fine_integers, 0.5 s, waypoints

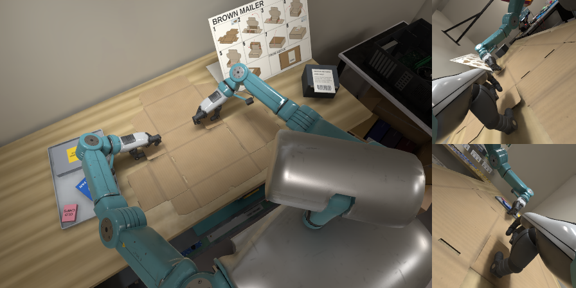R 621 -55 15, 1 34 -94, 0 94 34, 29, tips 17 16 107, 16 77 107, 6 44 74. L 623 166 16, 0 -32 -95, 1 95 -32, 29, tips 16 -16 107, 16 -77 108, 6 -44 74. Base. Camera 82 218 913, 42 -25 -87, -53 -85 -1
62112,-5544,1477,21,30898,5339,2884,1650,1650,10681,1605,7708,10722,615,4359,7397,62279,16610,1643,-99,-30970,5150,2943,1607,-1594,10693,1633,-7682,10757,615,-4391,7448,0,0,0

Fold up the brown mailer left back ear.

62032,-5452,787,0,30928,5508,2883,1518,1652,10665,1590,7712,10714,614,4358,7386,62351,14487,5017,-103,-30879,5410,2665,1583,-1896,10587,1631,-7640,10756,616,-4399,7448,1,-4,-2
